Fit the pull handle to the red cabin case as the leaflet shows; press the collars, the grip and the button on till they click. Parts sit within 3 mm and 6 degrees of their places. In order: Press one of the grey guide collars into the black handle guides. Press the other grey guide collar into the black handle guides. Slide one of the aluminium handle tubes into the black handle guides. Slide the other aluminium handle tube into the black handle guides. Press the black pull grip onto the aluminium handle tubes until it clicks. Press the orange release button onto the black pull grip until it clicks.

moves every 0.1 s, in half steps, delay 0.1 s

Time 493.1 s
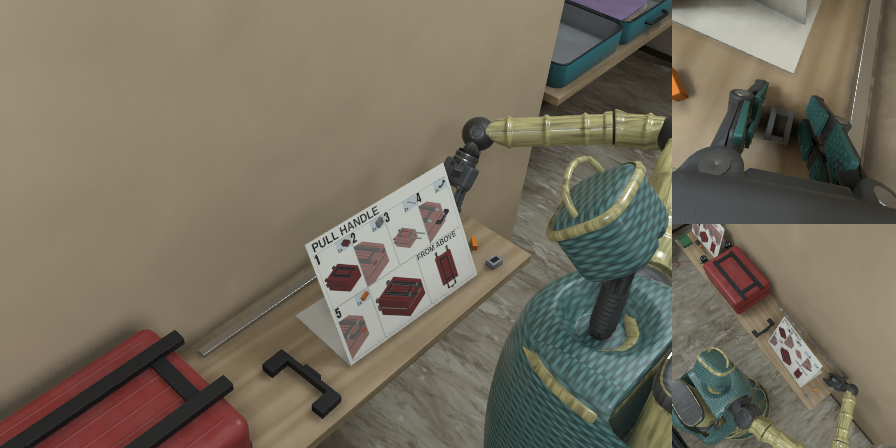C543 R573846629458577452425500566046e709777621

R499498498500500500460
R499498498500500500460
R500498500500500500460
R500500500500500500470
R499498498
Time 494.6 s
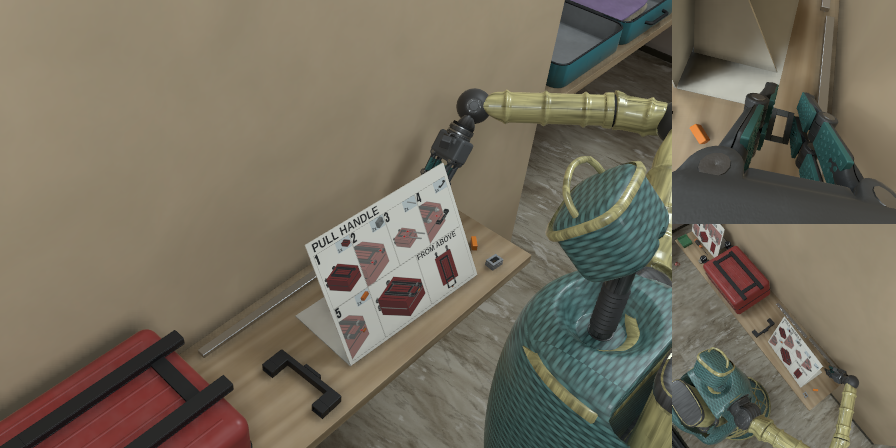C543 R563819624456578456437508577025e705766621

R444390471492526491500
R444396467492526491500
R438408458490528495500
R431426446489530497500
R424450435487532501500e459454495
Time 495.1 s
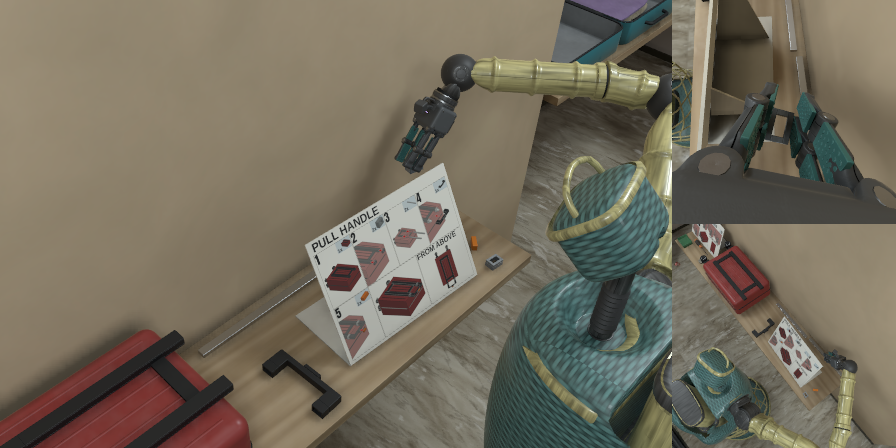C543 R546788615452579462462521590025e691745619

R417466424483534503500
R414480415479534508500
R412486409478534509500
R410488405478534509500e442448487
R408490406476534510500e434442482
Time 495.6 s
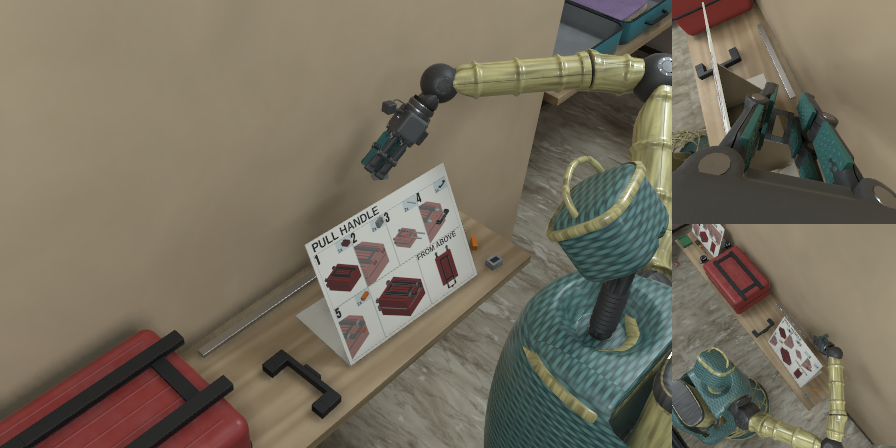C543 R523780593438570466490536593025e677731616

R409490408474532511500e429434474
R411490407472532513500e422424462
R411492407472530513500e412416449
R410490405471528511500e402410434
R409490408470528512500e396410424
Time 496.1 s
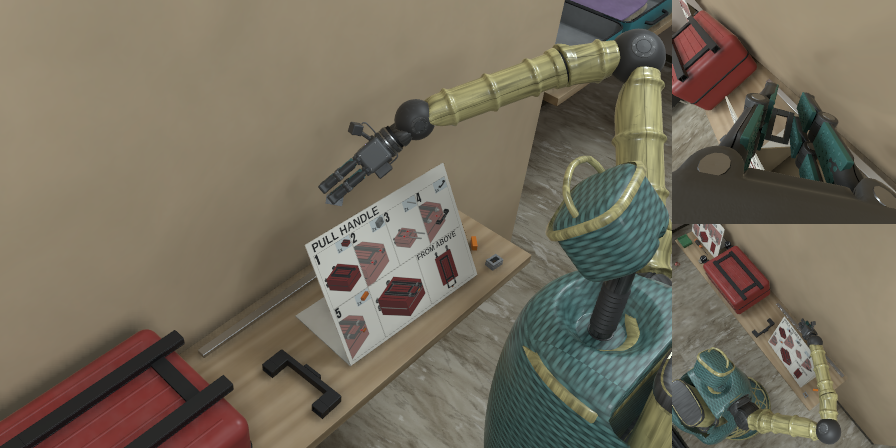C543 R498778568422556471512557581025e654710604

R409490408468526513500
R411490407468524513500
R409490408468524513500
R409490408466522514500
R412492409465520515500
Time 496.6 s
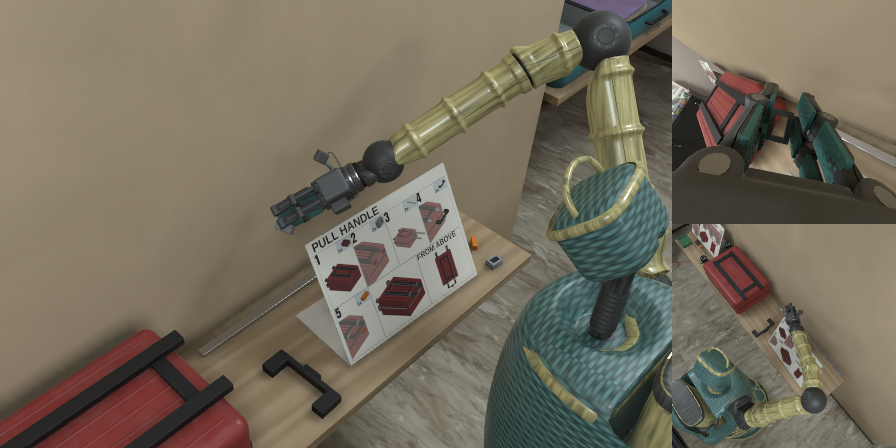C543 R474774544411539476520580557025e623693582

R415504414465520515500
R421516415467518516500
R427536418468518517500
R436556424468518517500e379548469
R445576431471516518500e375568482
